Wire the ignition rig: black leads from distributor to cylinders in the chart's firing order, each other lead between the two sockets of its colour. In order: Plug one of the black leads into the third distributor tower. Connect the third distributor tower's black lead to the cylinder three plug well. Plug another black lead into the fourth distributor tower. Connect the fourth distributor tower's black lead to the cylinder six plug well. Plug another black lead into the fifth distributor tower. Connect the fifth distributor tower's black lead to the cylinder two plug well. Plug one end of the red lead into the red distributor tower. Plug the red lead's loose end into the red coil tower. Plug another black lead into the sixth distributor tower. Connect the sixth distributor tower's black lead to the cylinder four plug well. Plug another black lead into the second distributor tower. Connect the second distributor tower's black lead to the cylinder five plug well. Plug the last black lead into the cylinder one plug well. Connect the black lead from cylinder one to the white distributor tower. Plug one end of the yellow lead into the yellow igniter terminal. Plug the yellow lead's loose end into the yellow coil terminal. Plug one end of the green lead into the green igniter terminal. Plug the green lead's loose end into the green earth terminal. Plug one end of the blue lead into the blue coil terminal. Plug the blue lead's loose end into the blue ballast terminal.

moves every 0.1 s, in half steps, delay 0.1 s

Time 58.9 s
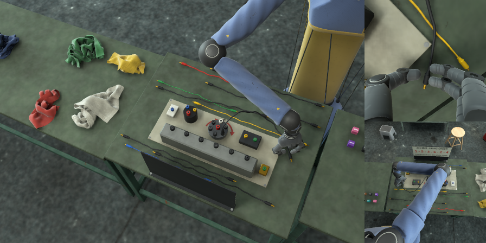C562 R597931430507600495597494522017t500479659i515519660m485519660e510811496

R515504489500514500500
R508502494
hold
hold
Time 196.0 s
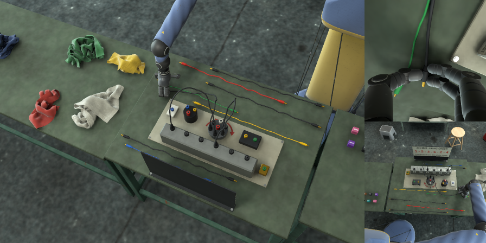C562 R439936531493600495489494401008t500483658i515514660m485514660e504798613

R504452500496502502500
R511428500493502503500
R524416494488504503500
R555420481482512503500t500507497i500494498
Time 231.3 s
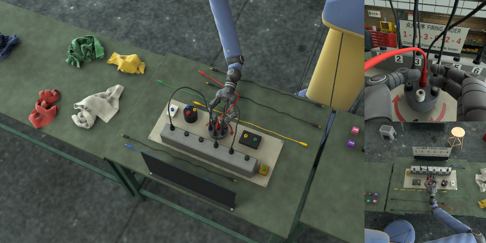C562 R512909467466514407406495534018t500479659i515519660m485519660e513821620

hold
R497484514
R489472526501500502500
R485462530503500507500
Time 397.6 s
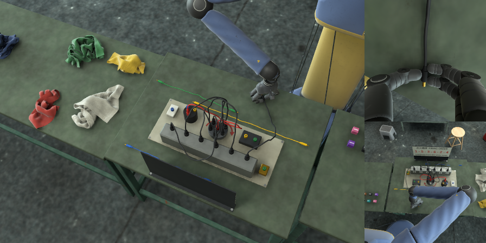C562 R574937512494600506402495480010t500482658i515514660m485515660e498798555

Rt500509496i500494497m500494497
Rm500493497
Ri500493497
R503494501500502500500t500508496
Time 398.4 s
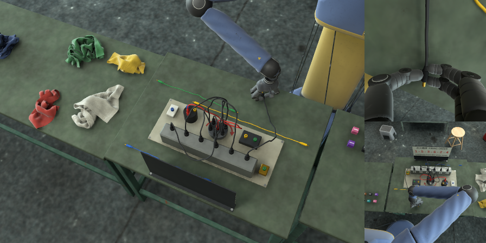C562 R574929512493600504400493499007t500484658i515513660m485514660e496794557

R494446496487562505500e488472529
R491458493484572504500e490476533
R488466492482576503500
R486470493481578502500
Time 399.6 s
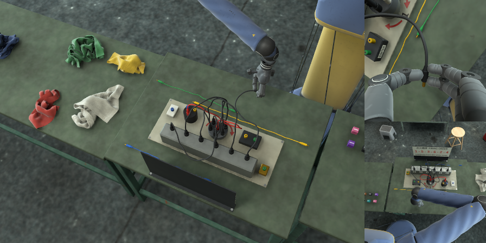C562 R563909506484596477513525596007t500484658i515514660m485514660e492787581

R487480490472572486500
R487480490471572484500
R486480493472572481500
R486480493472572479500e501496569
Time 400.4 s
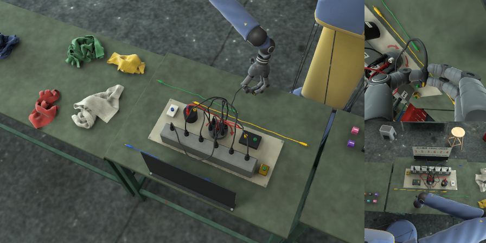C562 R555902502477588458593532515007t500484658i515514660m485514660e492787605

R485484491464564472500
R485484491464564472500
R483484492463562468500
R485486489462560466500
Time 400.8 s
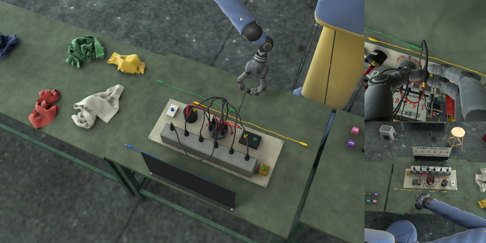C562 R551899500473581448592507462007t500484658i515514660m485514660e495788619

R483488490461558464500
R484488487460556463500
R481488486458554463500
R479490487458554461500e509506527
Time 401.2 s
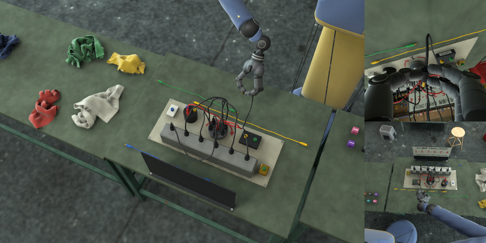C562 R546897497469573439564468430007t500484658i515514660m485514660e498790629

R478494490457552460500
R479494487456550458500
R480496489456546458500
R480498489454544459500
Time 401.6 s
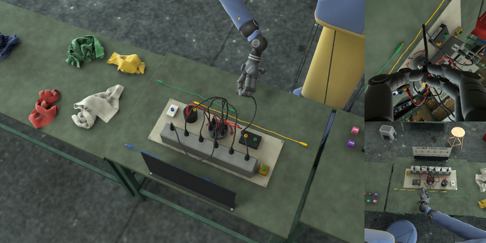C562 R540896494466563430518431429007t500484658i515514660m485514660e499793631

R477500488453544457500
R479502485452542453500
R479504485452538453500
R477506488452534453500e503528486
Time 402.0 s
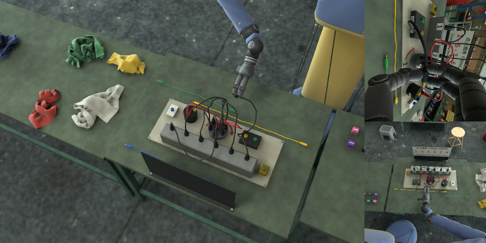C562 R535897491463549422471413459007t500484658i515513660m485514660e500800630

R477506486451532451500
R475506482451530451500
R474510485450526449500
R475510482448524450500
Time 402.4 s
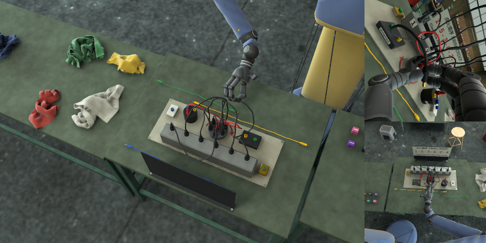C562 R528898487461534414433425501007t500484658i515513660m485514660e501807626

R473510483450520449500e506538474
R474510479450518448500
R469512474451514445500
R470516469451512447500
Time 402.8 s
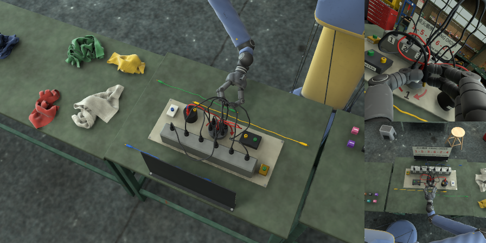C562 R521901482459517410412465533007t500484658i515513660m485514660e502816621

R468518459460508456500e508542462
R470522450471504469500
R475518452485502485500
R484514461
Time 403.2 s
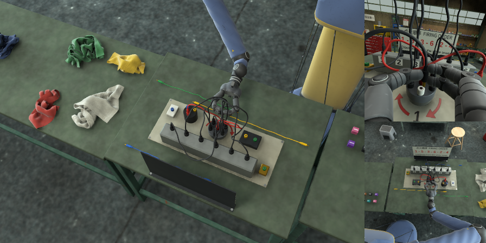C562 R514906472459506409409496541007t500484657i515513660m485514660e504825613

R493506479
hold
hold
hold
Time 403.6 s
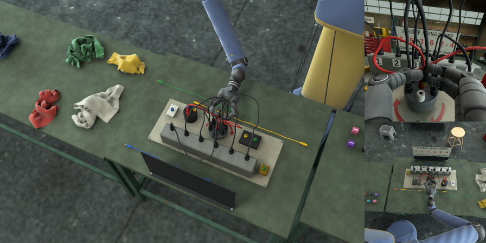C562 R513907469459506409409496541007t500484657i515514660m485514660e504826611

hold
hold
hold
hold
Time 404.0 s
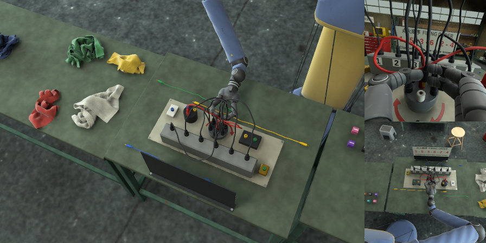C562 R513907469459506409409496541007t500484657i515514660m485514660e504826611

hold
hold
hold
hold
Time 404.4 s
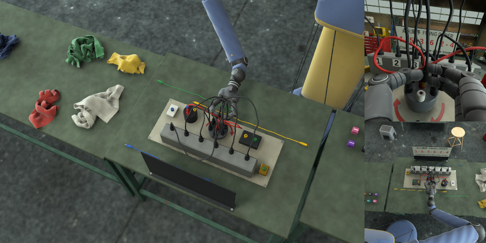C562 R513907469459506409409496541007t500484657i515514660m485514660e504826611

hold
hold
R503498501
R505502502
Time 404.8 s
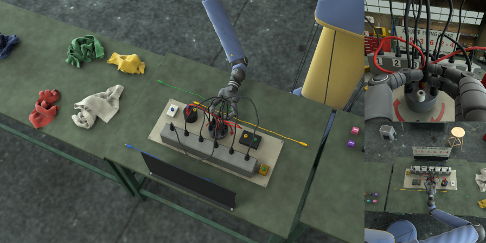C562 R513907469459506409409495541007t500484657i515514660m485514660e504826611

R508506503498500501500
R508506503
R506504504
R505504507499502503500
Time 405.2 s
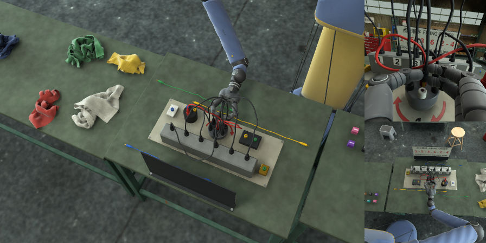C562 R514909470459505409409496541007t500484657i515514660m485514660e505828611

R507506506
R508506503498500501500
R504502500
R504502498
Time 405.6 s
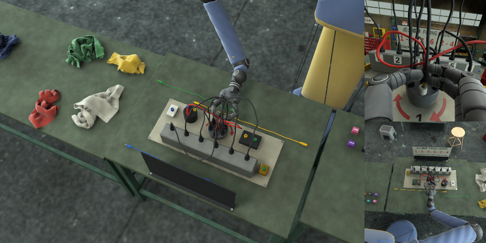C562 R514910470458504409409495541007t500484657i515514660m485514660e506830610

R501500497
R500500496
R500502496
R503496501
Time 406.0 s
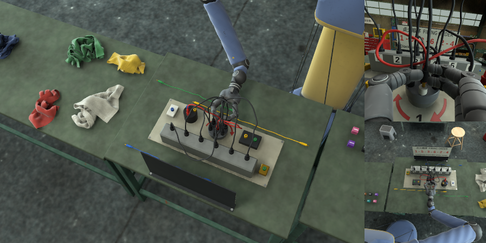C562 R514911470458504409409495542007t500485657i515514660m485514660e506830609

hold
hold
hold
hold
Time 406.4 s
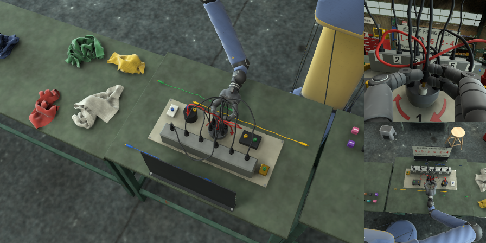C562 R514911470458504409409495541007t500485657i515514660m485514660e506830610

hold
hold
R504498500
R504500500
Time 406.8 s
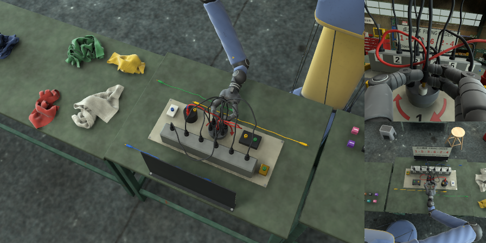C562 R514911470458504409409495541007t500485657i515514660m485514660e506830610

R504504500
R503506501
R503506501
R504508500
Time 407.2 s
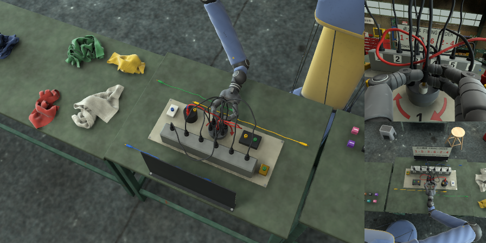C562 R514912470458504409409495541007t500485657i515514660m485514660e507831610

R504510500
R503512501
hold
R503496501
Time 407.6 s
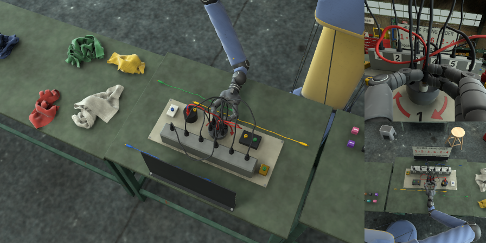C562 R514913470458504409409495541007t500485657i515514660m485514660e507832609

hold
hold
hold
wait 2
Ri500492496m500492496
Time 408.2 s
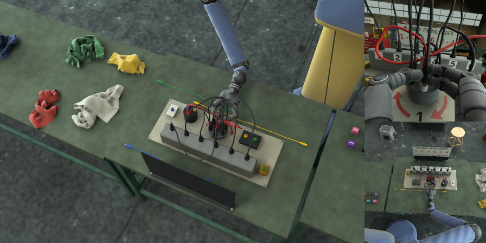C562 R514913470458504409409495541008t500484658i515514660m485515660e507832609

Rt500506497i500494497m500494497
Rt500501500i500499499m500499499
Rt500498501i500503500m500503500
Rt500497501i500503500m500503500
Rt500497501i500503499m500503500
Rt500497501
R503494501503500501500t500499501i500501500m500501500
R504492500504500498500
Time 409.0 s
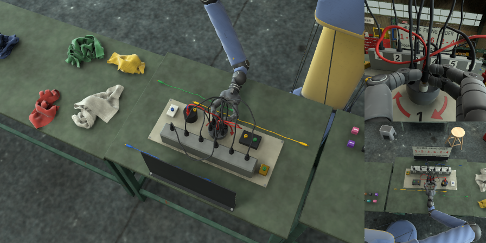C562 R514913470458504409409495541014t500481659i515517660m485518660e507831610

R504490498506500498500t500501500
R501488497507500497500t500503499i500498500m500498500
R501486497509500496500i500498499m500498499
R502486499509500496500t500502500i500499500m500499500
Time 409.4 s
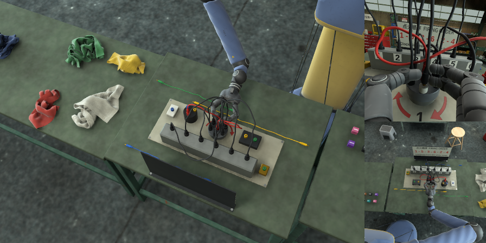C562 R514912470458510410409495541012t500482659i515517660m485517660e505827611

R502490499t500502499i500498499m500498499
Rt500506497i500495498m500495498
Rt500509494i500492496m500492496
R503496501t500513493i500490495m500489495
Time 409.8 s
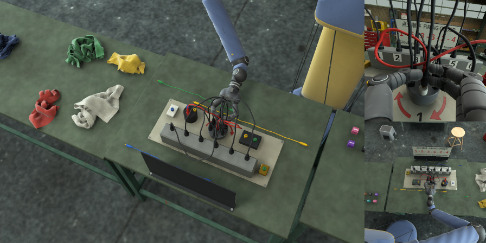C562 R514910469458513410409495541009t500484658i515515659m485516659e504826612

Rt500516490i500487493m500485493
Rt500516490m500485493
Rt500516490i500487494
Rt500516490m500484492
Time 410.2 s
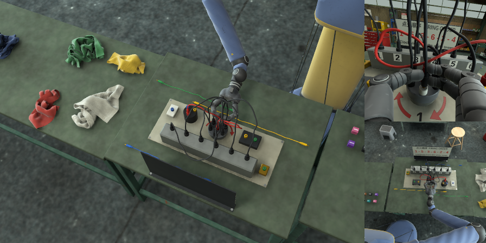C562 R514910469458513410409495541005t500486657i515512658m485515659e504825612

hold
Rt500517490
R502500499i500487493
R502508499
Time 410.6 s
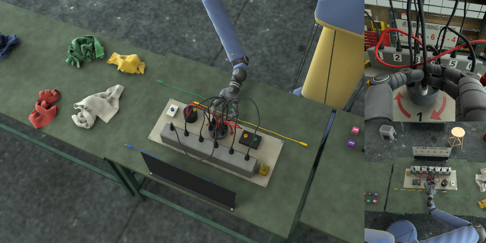C562 R514910469458513410409495541005t500486657i515512659m485515659e504826612

R503518501
R503526501
R503534501
R503540501
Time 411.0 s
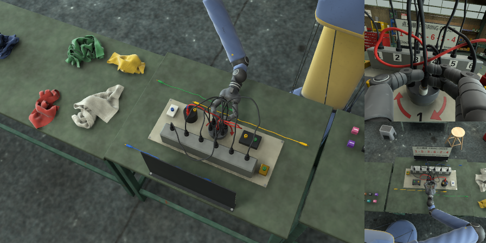C562 R514911469458512410409495542005t500486657i515512659m485515659e505827611

R501536502
hold
R501528502
R501514502e498500496
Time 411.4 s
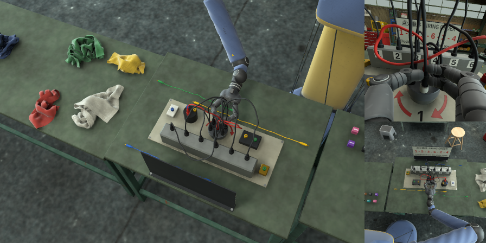C562 R514912469458513410409495541005t500486657i515512658m485516659e505827611

R501506502
R500506500
hold
hold
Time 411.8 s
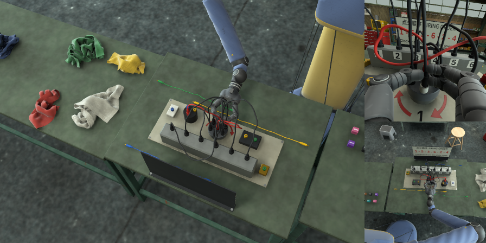C562 R514912469458514410409495541005t500486657i515511658m485515659e505826611

R501504502
R501500502
R500498500
R500496500
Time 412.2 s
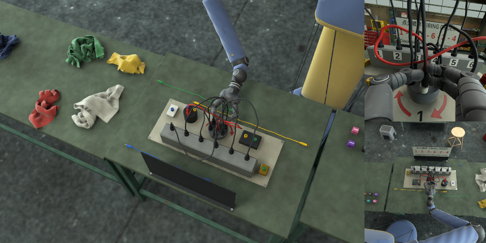C562 R514912469458514410409495541005t500486657i515511658m485515659e505826611

R501494502
hold
hold
R500502500
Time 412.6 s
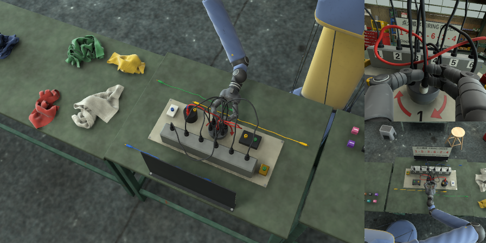C562 R514912469458513410409495541005t500486657i515511659m485515659e505826612

R500508500
R501506502t500512493i500492496m500488495
R500502500t500502498i500501499m500497498
R500502500t500494501i500507501m500503500
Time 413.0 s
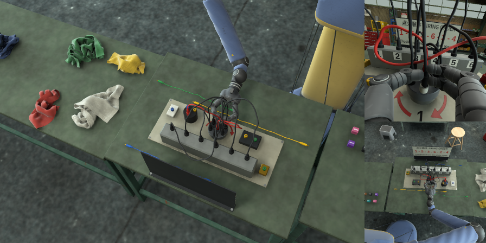C562 R514912469458513410409495541006t500485657i515512659m485515659e505827611

R501502502t500494501i500508501m500504500
R506498508t500494501m500504501
R511490517t500496501i500503501
R517486525t500499501m500501501
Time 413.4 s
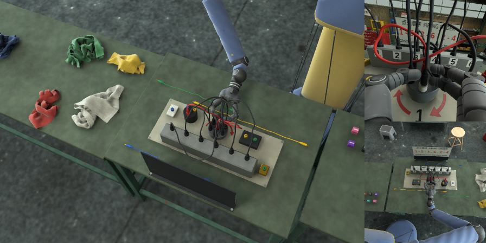C562 R515912471458513410409495541018t500479658i515519660m485519660e505826613

R517484530
R511488521t500501500i500499500
Rm500499500
hold
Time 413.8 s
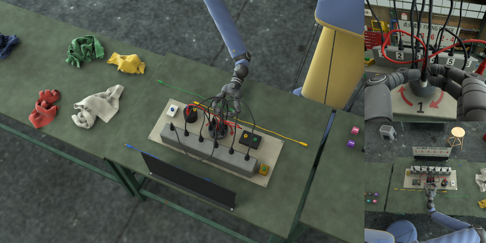C562 R517910475458513410409495541018t500479659i515519660m485520660e505825616

hold
R513494521504498505500e495486509
R524490542509496511500t500503499i500498499m500498499
R533486551518494521500t500502500i500499500m500499500
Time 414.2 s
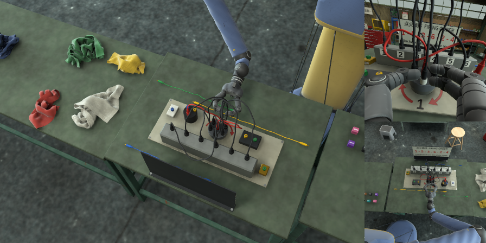C562 R519910479459515410409490540017t500479659i515519660m485519660e504823618

R541484550528492530500t500503499i500498499m500497499
R547484528537486541500t500505497i500496498m500495498
R549484508545480550500t500500501i500500501m500500501e489462511
R550486494549476553500t500499501i500501501m500501501e487462501
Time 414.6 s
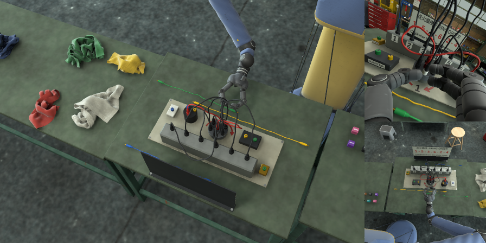C562 R528907486462527412414454523009t500484657i515516659m485515659e503816623

R547486489549474553500e487464501
R547484487548470551500e488466498
R546484485548466551500t500499500m500501500
R545486483547464550500
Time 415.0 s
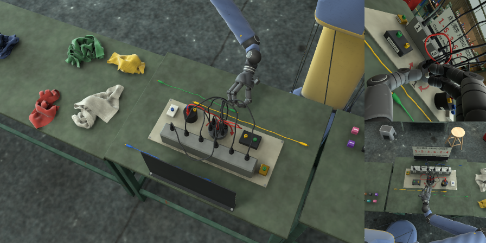C562 R538905483466544417439422484013t500481659i515517660m485517660e501810622

R546486480546460548500
R545486479546458546500
R544486477545456544500e483460475
R543488478541454541500e482458468
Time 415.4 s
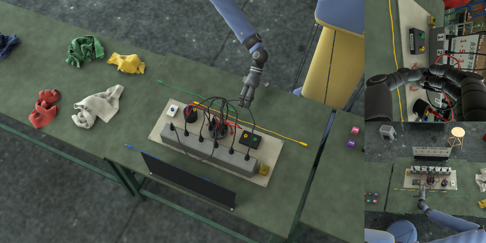C562 R548903479471560425481420443014t500481659i515518660m485518660e498805617

R541490478540454537500e484462461
R542492482536454533500e485466454
R540494481532456530500
R540494481533454527500
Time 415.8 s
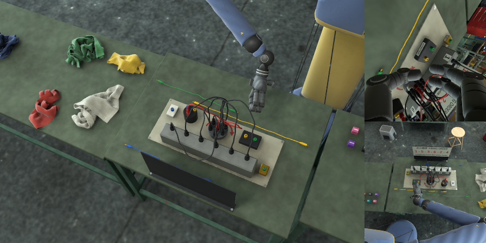C562 R556902474477571434525439425014t500481659i515518660m485518660e495799606

R543496478533452527500
R544496475534448529500e490470385
R546500474536442528500e497468371
R549502473536440528500e499468366
